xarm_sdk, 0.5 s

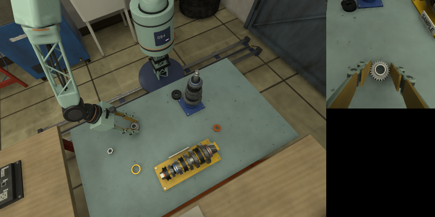R 628 -442 774, 18 50 -85, 94 -34 0, 59. Camera 1006 -376 1618, -42 14 -90, 45 89 -7
arm.set_servo_cartesian([628.2, -442.5, 773.8, -179.9, -31.9, 70.0])
arm.set_gripper_position(283)

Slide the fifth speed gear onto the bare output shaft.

arm.set_servo_cartesian([631.0, -406.1, 867.4, -180.0, -31.8, 70.0])
arm.set_gripper_position(230)
